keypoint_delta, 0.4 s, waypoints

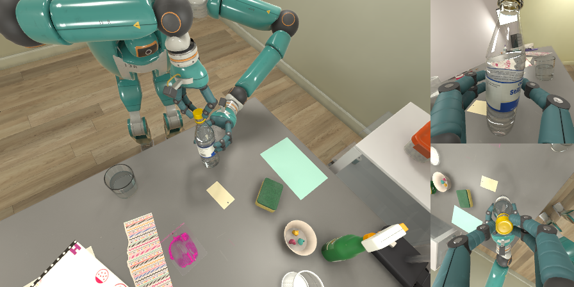R -3 436 378, 23 97 -12, -87 26 41, 21, tips 0 -18 145, 12 19 146, -12 21 147. L 29 566 367, -44 -1 -90, -87 25 43, 52, tips 0 37 145, 12 -31 146, -12 -32 146. Camera 690, 8 84 54, 100 -9 0

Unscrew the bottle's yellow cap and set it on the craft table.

R487486497486503507512495496t500519493i500486495m500483494 L500499500513496494487503506t500485497i500512497m500511497
